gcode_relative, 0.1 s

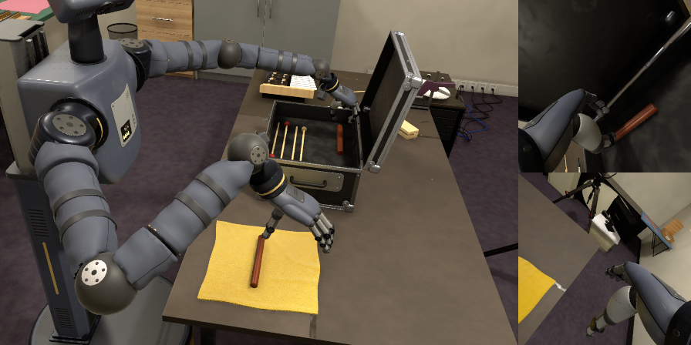R 543 -278 979, 0 0 -100, 100 0 0, 96, tips 15 -12 123, 21 106 124, 4 106 125, -13 107 122, -28 104 102. L 726 532 841, 5 28 -96, -100 8 -3, 39, tips 15 -20 124, 23 -74 125, 7 -74 125, -10 -41 66, -21 -39 60. Base. Camera 477 -980 1608, -2 82 -57, 100 7 6

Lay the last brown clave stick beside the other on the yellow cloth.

T2 G91 G1 X0.0 Y0.0 Z0.0 A0.0 B0.0 C0.0 S39.5
